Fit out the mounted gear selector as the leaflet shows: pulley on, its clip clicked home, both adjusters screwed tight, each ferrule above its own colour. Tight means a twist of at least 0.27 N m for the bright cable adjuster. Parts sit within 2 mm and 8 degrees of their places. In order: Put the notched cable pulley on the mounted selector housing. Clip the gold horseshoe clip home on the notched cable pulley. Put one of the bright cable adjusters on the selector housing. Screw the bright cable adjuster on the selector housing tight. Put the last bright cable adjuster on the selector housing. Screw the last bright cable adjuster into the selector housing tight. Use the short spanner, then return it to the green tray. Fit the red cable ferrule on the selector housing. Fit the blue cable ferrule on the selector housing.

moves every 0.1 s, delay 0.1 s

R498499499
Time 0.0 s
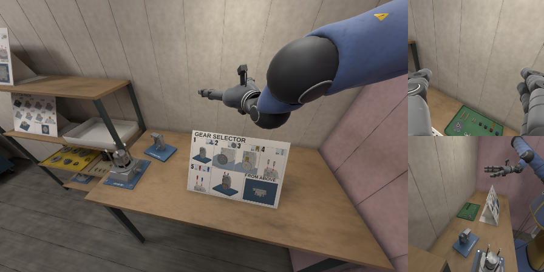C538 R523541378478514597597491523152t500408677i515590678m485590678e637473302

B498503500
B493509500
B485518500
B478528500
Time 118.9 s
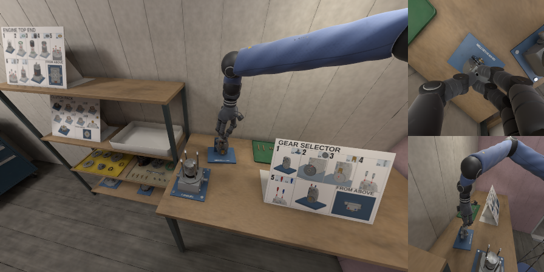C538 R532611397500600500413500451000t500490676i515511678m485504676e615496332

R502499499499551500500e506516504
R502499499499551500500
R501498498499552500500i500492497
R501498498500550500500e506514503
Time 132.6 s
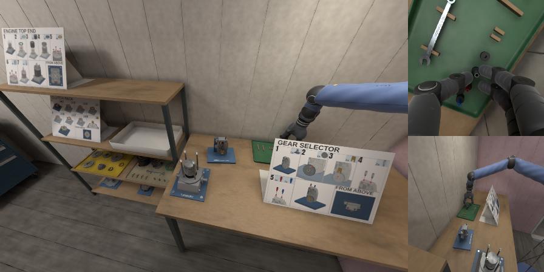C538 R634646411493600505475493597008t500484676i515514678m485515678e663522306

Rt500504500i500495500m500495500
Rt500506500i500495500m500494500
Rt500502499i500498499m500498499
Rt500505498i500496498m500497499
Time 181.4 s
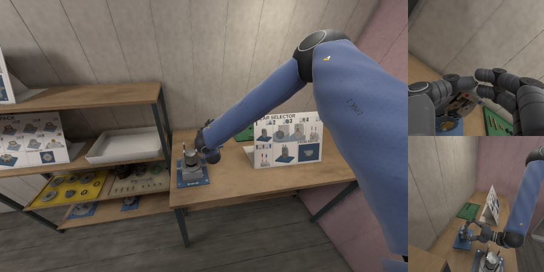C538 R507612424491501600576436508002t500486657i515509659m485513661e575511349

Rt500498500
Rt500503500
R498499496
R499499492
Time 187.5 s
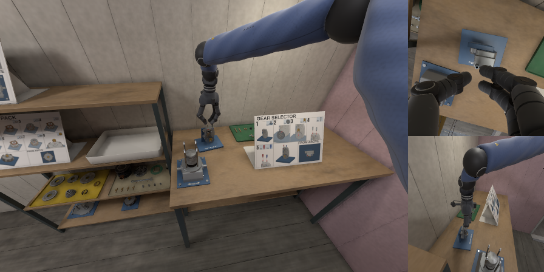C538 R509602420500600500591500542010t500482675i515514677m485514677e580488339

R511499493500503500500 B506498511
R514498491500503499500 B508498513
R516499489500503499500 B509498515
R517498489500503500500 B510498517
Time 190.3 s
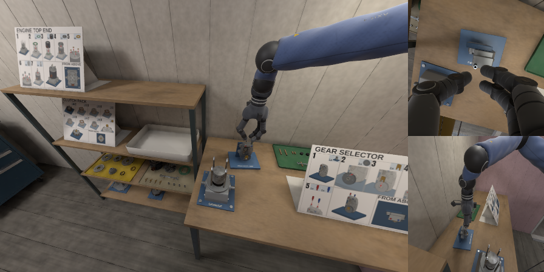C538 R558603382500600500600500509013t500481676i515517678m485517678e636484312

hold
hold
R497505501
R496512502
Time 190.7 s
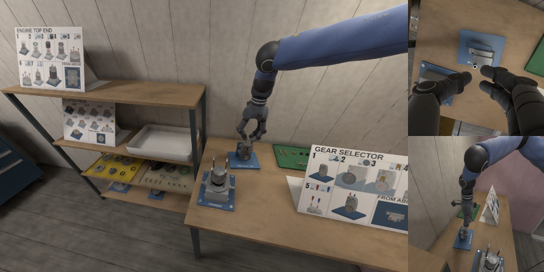C538 R559603383500600500600500509013t500481676i515517678m485517678e636485312

R496514502
R497512501
R497508499
R498506499
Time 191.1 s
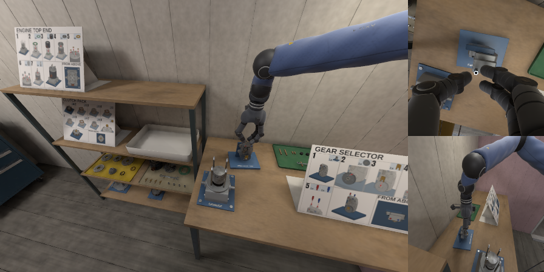C538 R558609383500600500600500509013t500481676i515517678m485517678e635488315

R498503499
R499501499
hold
Rt500503500i500496500m500496500
Rt500504500
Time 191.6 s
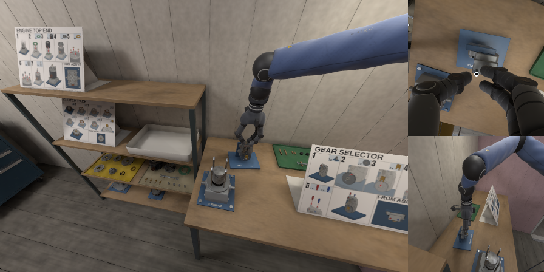C538 R558610383500600500600500509013t500481676i515517678m485517678e636489315

Rt500504500i500495500m500495500
Rt500504500i500495500m500495500
Rt500504500i500495500m500495500
Rt500504500i500499500m500495500
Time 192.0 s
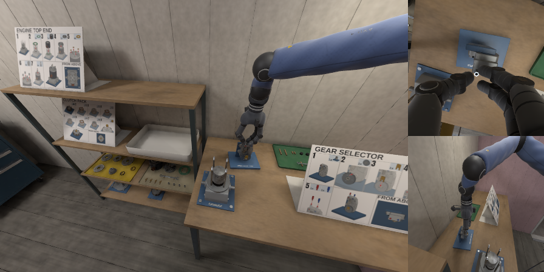C538 R558610383500600500600500509004t500486676i515512678m485512678e636489315

Rt500499500i500499500m500499500
Rt500502498i500497498m500499499
Rt500505497i500494497m500497498
Ri500494498
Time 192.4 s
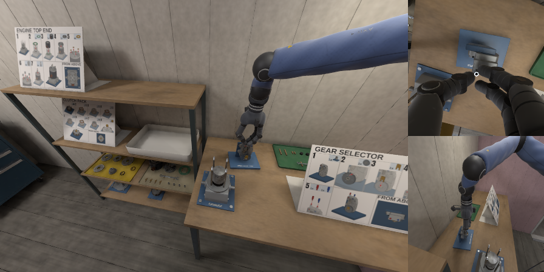C538 R558610383500600500600500509001t500487676i515512678m485509678e636489315

Rm500498499
Rt500503499i500496499m500501500
Rt500502500i500497499
hold
R499498500
hold
R498498499
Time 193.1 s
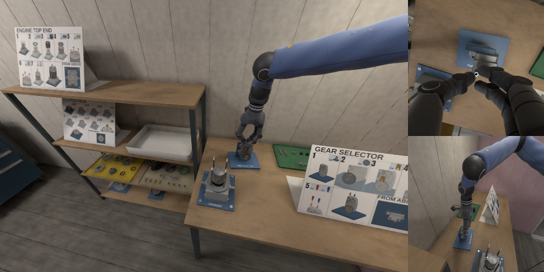C538 R558610383500600500600500509000t500488676i515511678m485508677e636489315

Ri500496499
hold
R498498499500507499500
R498498499500519499500t500503499
R497499500500531500500i500495498m500499500
R497499500500541500500t500504499i500494498e504511504
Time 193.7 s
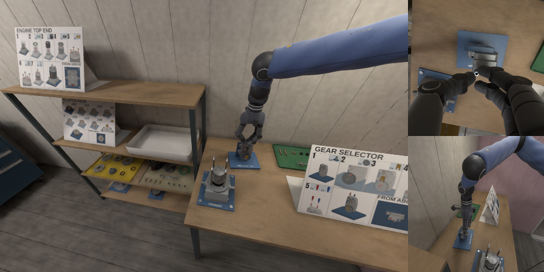C538 R557610383500600500600500496000t500488676i515511679m485508677e636490316

R496499501500548500500t500505498m500498500
R496499501499549500500t500506497i500494497m500497499
R497499501499549500500t500506497i500493497m500497499e503513505
R497499502500549500500t500506497
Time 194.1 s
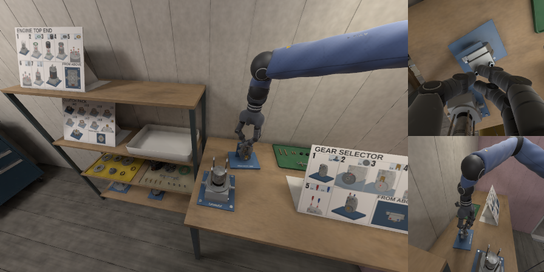C538 R556610384500600500577500437000t500489676i515510678m485506676e637495318

R498499502500549500500
R498499502500550500500i500493497e502512505
R499499503499551499500
R499499502499552499500
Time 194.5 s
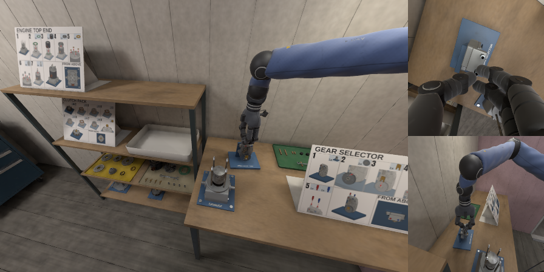C538 R556610385500600500516500401000t500489676i515510678m485505676e638499319

R500499502500551500500e504513503
R501498502500550500500
R501499501500549500500e501502500
R501499501500548500500e498494498
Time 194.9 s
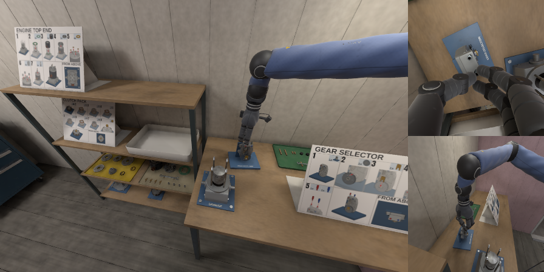C538 R556610386500600500444500417000t500489675i515510678m485505676e639504321

R501498500500548500500
R502499500500549500500e504508501
R502499500499548500500
R502499499499547500500e500497499
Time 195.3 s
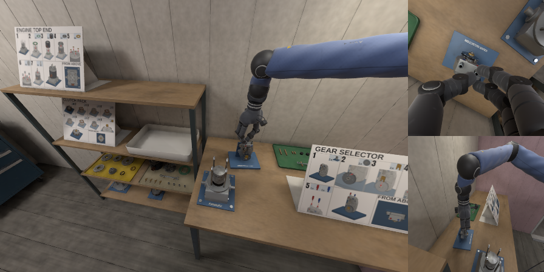C538 R557610387500600500404500473000t500489675i515510678m485505676e640503320

R501499499500546500500e499492497
R501498498500547499500i500491496m500498499
R501499498500548500500i500492497e505510500
R501499498500543500500t500502499i500497499m500499500e502498497
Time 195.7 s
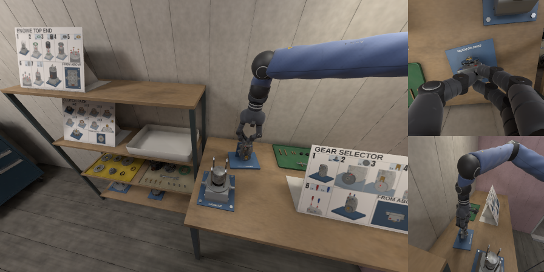C538 R558610387500600500409500541000t500490675i515510678m485505676e640503320

R501498497500536500500t500500499i500501500m500501500
R499497498500523500500t500498500i500502500m500502500
R499496499t500497500i500503500m500504500
R498493500500493500500t500496500i500504499m500505500
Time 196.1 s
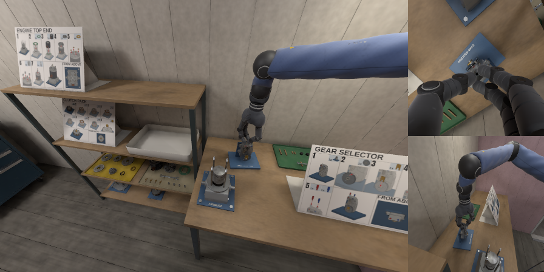C538 R559610386500600500441500581000t500489675i515512678m485505676e641503319

R498491500500478500500t500494500i500505499m500509501
R497492501500465500500t500496501i500504500m500508502
R496494501500457500500t500497501m500507502e494490500
R495496501500452500500t500498501e492488500
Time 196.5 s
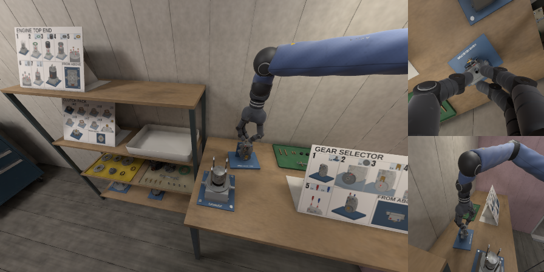C538 R559607387499600500422500562009t500483675i515517678m485513676e640500318

R496497500501451499500m500503501e493489499
R496498500501451500500e494491499
R496498499500450500500e494490499
R496499499500450500500e494490499
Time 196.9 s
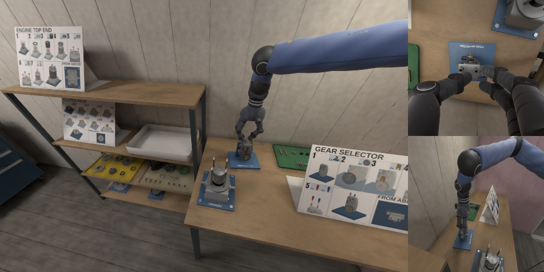C538 R558606387500600500400500496013t500481676i515517678m485517678e637495318

R495499498501449500500e494490499
R496499497501448500500e494489498
R496499496501449500500e493489498
R497498496500449500500e494489497
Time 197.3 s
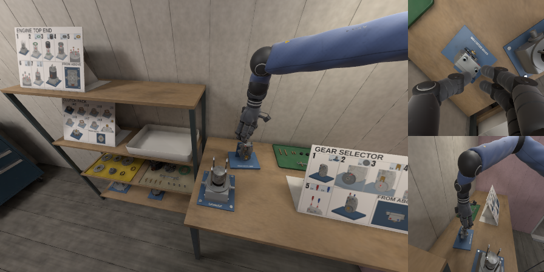C538 R556607387500600500430500429014t500481676i515517678m485517678e634490317

R498498496500449500500e494490497
R498498497501449500500e495489496
R498499496501449500500
R499499496500449500500
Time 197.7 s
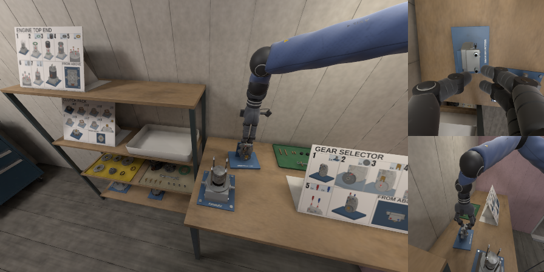C538 R556606385500600500498500400014t500481676i515517678m485517678e631484315

R500499496500449500500e494487495
R500499496501449500500e493486494
R501500496501449500500t500503500i500497500m500497500e494488495
R502502497500449500500t500504500i500495500m500495500e494490497
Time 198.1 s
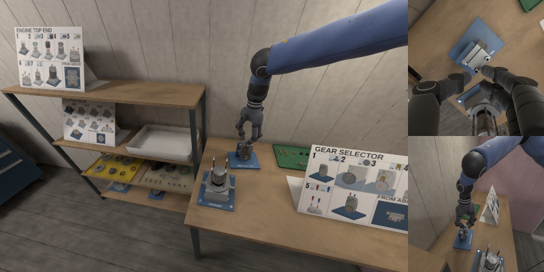C538 R556607384500600500567500425014t500481676i515517678m485517678e628478313

R502504499500449500500t500504500i500495500
R501505499500455500500t500504500i500495500m500495500
R501506498500464500500t500504500i500495500m500495500
R501504499501477500500t500504500i500495500m500495500e504505501
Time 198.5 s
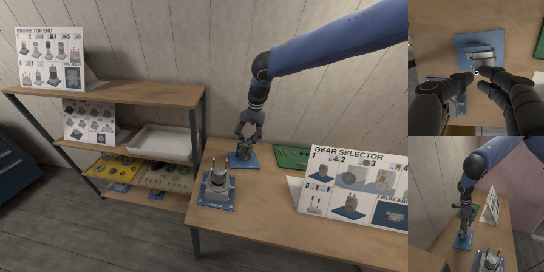C538 R557609384500600500599500488005t500485676i515513678m485512678e625474312

R499501499501490500500t500504500i500500499m500495500e506507502
R499499499t500502499i500497498m500499499
Rt500504497i500495497m500498498
R499499499500501500500t500502498i500496499m500500499
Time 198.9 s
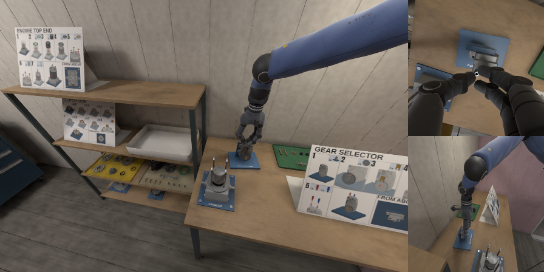C538 R558610383500600500600500510000t500488677i515512678m485507678e626474312

R498499499500510500500t500503499i500495499m500499500
R497499499500522500500
R497499500500534500500m500499500
R496499500499543500500t500504498i500495498e506513506
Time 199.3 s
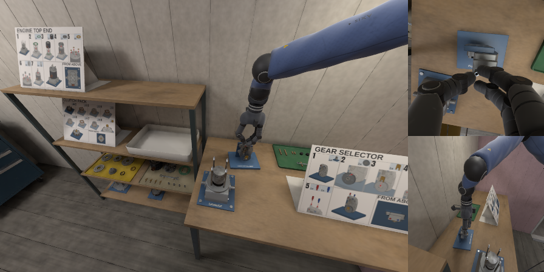C538 R557610383500600500600500494000t500488676i515511678m485507677e627476312

R496499501499548500500t500506498i500494498m500498499e505514506
R496499501500550500500e506515506
R496499502500551500500t500507497i500493497m500497498
R497499502500551500500t500507497i500492497
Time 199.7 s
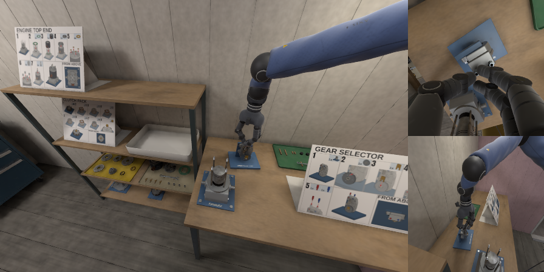C538 R556610384500600500574500433000t500489676i515510678m485505677e630481314

R498499502500552500500e506517507
R498499502499552500500t500507497m500498500
R499499502499551500500
R500499502500551500500e505515505
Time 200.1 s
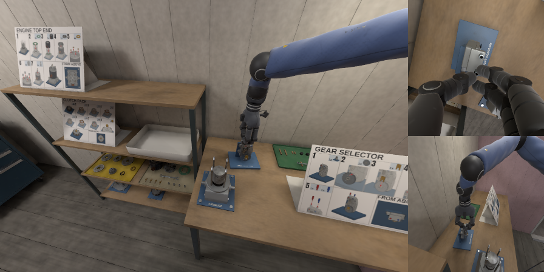C538 R556610385500600500508500400000t500489676i515510678m485504676e633487317

R500499502500551499500
R501499502500552499500
R501499502499552500500e507515504
R502499501499551500500
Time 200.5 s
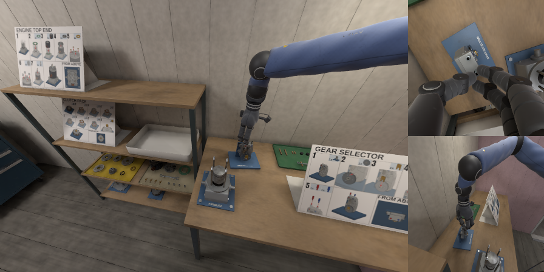C538 R556610387500600500437500422000t500489676i515510678m485504676e635493318

R501499500500550500500
R502499500500551500500e507514502
R502499499500550500500
R502499498500550500500e506513502
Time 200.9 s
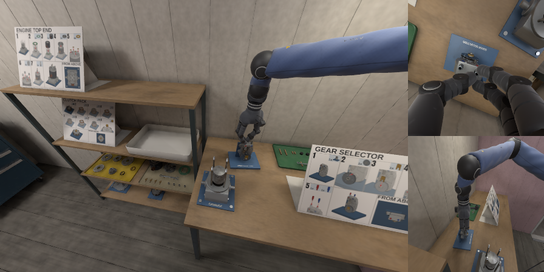C538 R557610387500600500401500485000t500490676i515511678m485504676e638499319

R501499498500550500500
R501499498499549500500e506511501
R501499498499544500500t500503499i500496499e500498499
R500499498500537500500t500499500i500501500m500501500
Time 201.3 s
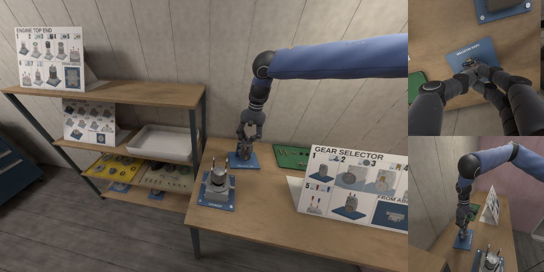C538 R559610387499600500416500555000t500490676i515511678m485504676e641503319

R499497498500524499500t500498500i500502500m500502500
R500496499500511500500t500497500i500503500m500503500
R498494500500495500500t500496500i500504500m500505500
R498492500500480500500t500494500i500506500m500510501
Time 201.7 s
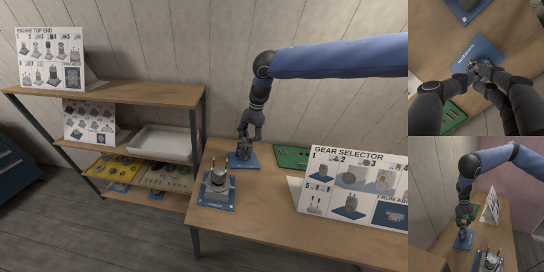C538 R559610386500600500443500582000t500487676i515513679m485505676e641502319

R497491500500467500500i500505499m500510501
R496493501500457500500i500503499e494489499
R496495501501452500500m500505501e492487499
R496497501501450499500e493488499
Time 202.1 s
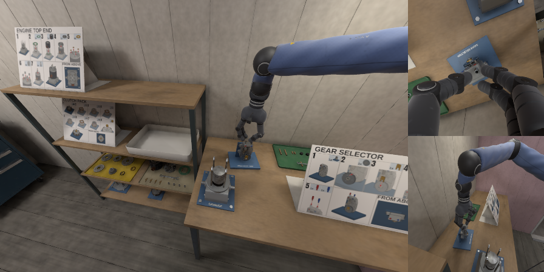C538 R558607387499600500414500550012t500482676i515518678m485515677e639499318

R496498500501450500500i500499500e494490499
R496499499500450500500e493491500
R495499499500450500500e493491500
R495499498501449500500e493490499
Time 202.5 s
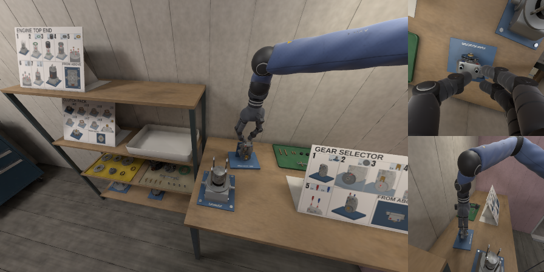C538 R557607387500600500402500480014t500481676i515518678m485517678e636493318

R495499497501449500500e494489498
R497498496500448500500e494489497
R497498496500449500500e494489497
R498499496501449500500e494489497
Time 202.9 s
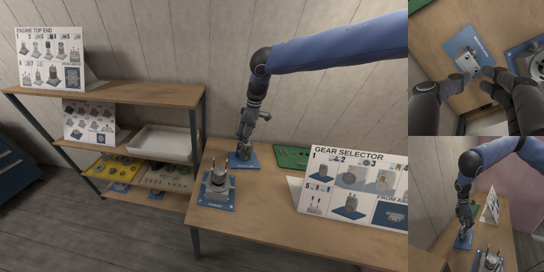C538 R556607386500600500443500418013t500481676i515517678m485517678e633488316

R497498497501449500500e494487496
R498499496500449500500
R499499496500448500500
R500499496501449500500e495488495
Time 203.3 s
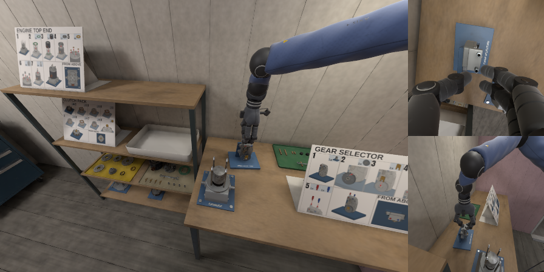C538 R556607385500600499515499401013t500481676i515517678m485517678e630482315

R501499496501449500500e494487494
R501499496501449500500t500502500i500498500m500498500e494488495
R501502497500449500500t500504500i500496500m500496500e494490497
R502504498500448500500i500496500
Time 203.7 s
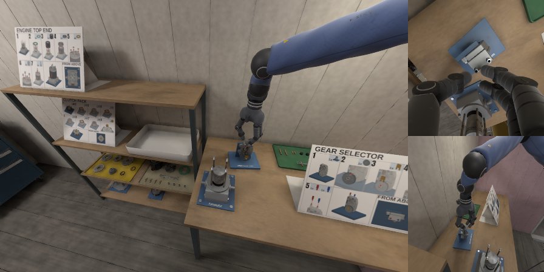C538 R556607384500600500578500437013t500482676i515517678m485517678e627476312

R502506499500454500500t500504500i500495500m500496500
R501506499500462500500t500504500i500495500m500496500e503505502
R500504499500476500500t500504500i500495500m500496500e509513504
R500501499500489500500t500504500i500501500m500496500
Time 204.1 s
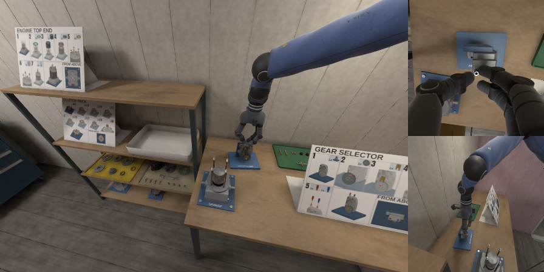C538 R558610384500600500600500500003t500486676i515512678m485513678e625474312

R499500499t500499500i500501500m500496500
Rt500502499i500498499m500499500
Rt500505497i500494498m500498498
Rt500506498i500493498
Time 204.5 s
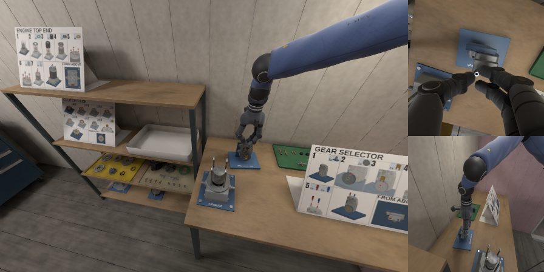C538 R558610383500600500600500509000t500487676i515512678m485508678e627476313

R499499499501503500500t500503499i500496498m500500499
R498498499500514500500i500496499
R497498500500527500500m500501501
R496499500500539500500
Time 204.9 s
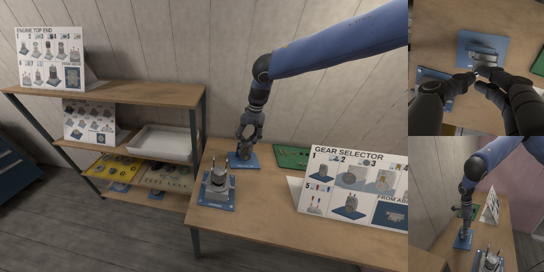C538 R558610383500600500600500501000t500489676i515511678m485508676e627477313

R496499500500546500500t500504498i500495498m500499500e507514506
R496499501500549500500t500505498i500494498m500498499e506514506
R496499502500550500500t500506498m500497499e506515506
R497499502499551500500t500506497i500493497e507517507
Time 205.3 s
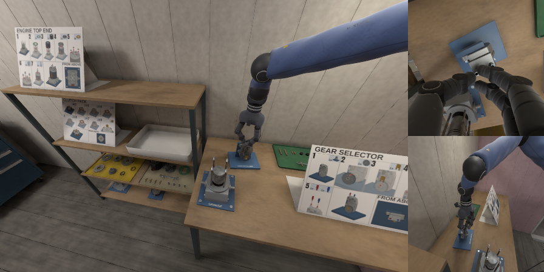C538 R556610384500600500581500442000t500489676i515511678m485508677e630482314

R498499502499551500500t500506497i500492497m500498499
R498499502500552500500t500507497m500498499
R499499502500551499500e505515505
R499499502499552500500i500492497
